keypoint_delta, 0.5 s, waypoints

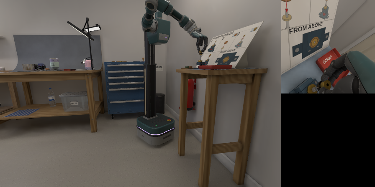R 442 -109 984, 0 100 0, 51 0 -86, 11, tips 15 34 124, 23 58 125, 5 61 125, -10 42 56, -22 42 51. Base. Camera 884, 0 20 98, 100 2 0

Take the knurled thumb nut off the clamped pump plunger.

R497497502500501479506500519t500515495i499495498m501492497r500500500l501500500 B500500500
